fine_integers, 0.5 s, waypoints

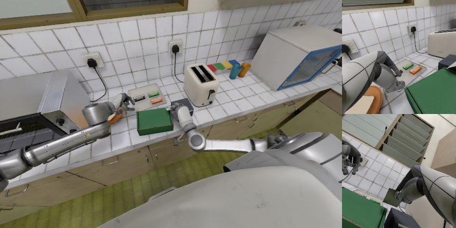R 524 -209 158, 84 7 -53, 54 -10 84, 0, tips 17 43 134, 18 56 136, 7 47 74, -11 45 65. L 644 -12 142, 11 -48 -87, -90 33 -29, 6, tips 16 -34 134, 17 -67 135, 7 -47 80, -11 -43 71. Base. Head -23 53. Camera 123 -30 693, 55 -24 -80, -39 -92 0
52406,-20909,15755,16930,15933,10037,0,1726,4272,13400,1803,5617,13551,669,4719,7401,-1088,4460,6513,64442,-1211,14212,15741,-24129,7110,648,1587,-3434,13425,1675,-6686,13520,691,-4719,7994,-1073,-4335,7110,0,0,0,-4012,9213

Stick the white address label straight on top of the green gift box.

54437,-12371,14841,17094,15603,9942,0,1702,4634,13315,1872,5188,13410,667,4720,7457,-1086,4462,6558,63757,-4689,13178,15478,-24261,7105,659,1616,-3343,13460,1654,-6594,13535,685,-4724,8008,-1073,-4354,7070,-23,-12,-1,-4000,9212
